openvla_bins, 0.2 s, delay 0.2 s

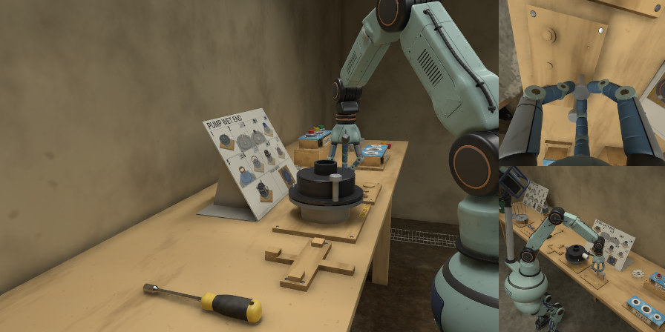R 304 13 1193, 4 97 23, -72 -13 68, 22, tips 0 -20 145, 16 9 145, -16 9 145. Base. Camera 372, -4 -97 -23

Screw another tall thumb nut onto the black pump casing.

127 114 125 128 125 127 13 128 128 128 128 128 128 128 128 128 128 128 128
